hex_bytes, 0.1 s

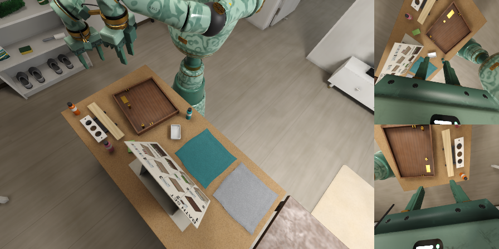R -332 558 566, 0 100 1, -70 0 -72, 64. L -160 435 477, 2 100 6, 36 -6 93, 36. Base. Camera 1745, 9 88 46, 100 -10 0

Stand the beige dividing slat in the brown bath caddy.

8057FD84E8008008006C07FF7FE84A800800800AC3800800800
